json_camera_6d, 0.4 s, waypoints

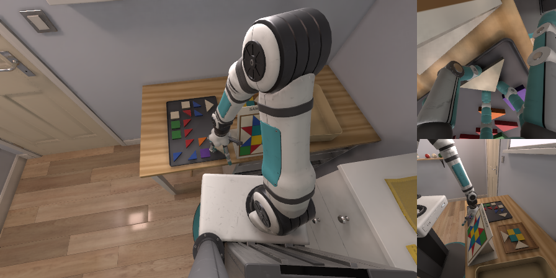R 55 35 878, 0 46 89, -99 14 -7, 38, tips 0 -27 147, 108 -35 134, 16 22 147, -16 21 147, -107 -35 134. Base. Camera 818, 0 -46 -89
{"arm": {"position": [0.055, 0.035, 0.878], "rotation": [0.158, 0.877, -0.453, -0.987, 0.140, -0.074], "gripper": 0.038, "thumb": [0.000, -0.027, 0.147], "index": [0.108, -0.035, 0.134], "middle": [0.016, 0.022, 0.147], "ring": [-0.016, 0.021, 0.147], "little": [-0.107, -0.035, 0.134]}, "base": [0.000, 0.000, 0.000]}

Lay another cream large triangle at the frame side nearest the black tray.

{"arm": {"position": [0.054, 0.027, 0.862], "rotation": [0.141, 0.879, -0.456, -0.990, 0.126, -0.065], "gripper": 0.023, "thumb": [0.000, -0.025, 0.147], "index": [0.110, -0.036, 0.131], "middle": [0.014, 0.020, 0.147], "ring": [-0.014, 0.020, 0.146], "little": [-0.110, -0.036, 0.131]}, "base": [0.000, 0.000, 0.000]}
